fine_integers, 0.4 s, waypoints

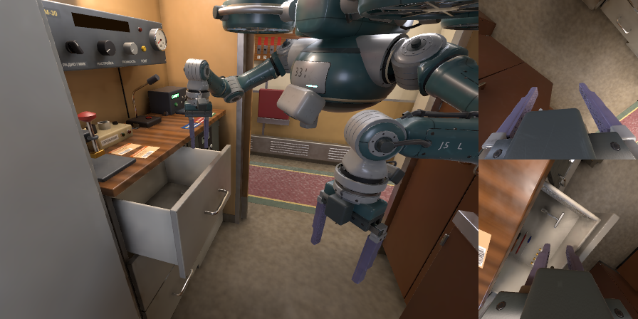R 377 -198 810, 3 -3 -100, -95 31 -3, 30. L 305 298 764, 0 0 -100, 0 -100 0, 80. Camera 598 451 1090, -45 -78 -44, -87 49 2
37675,-19782,81013,-18420,25404,-602,3041,30493,29840,76390,31408,6,1,8000

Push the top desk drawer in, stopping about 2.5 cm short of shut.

30805,-13147,81388,-22662,22137,-2793,3041,30495,29857,76379,31416,7,0,8000
